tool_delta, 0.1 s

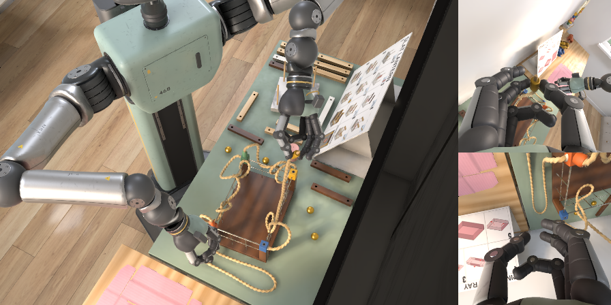R -117 1211 447, 44 89 -12, 50 -13 86, 15, tips 0 -16 145, 23 19 147, 0 16 146, -23 -21 97. L 96 985 603, -9 55 -83, -92 -36 -14, 11, tips 0 16 146, 23 -25 146, 0 -13 147, -23 22 97. Base. Camera 1442, -5 85 52, 100 6 0

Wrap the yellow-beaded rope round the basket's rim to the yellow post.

R498494499500499501501t500500500i500500500m500500500r500500501 L527515435474527528489t500493498i500500500m500508497r500500501 B500500500
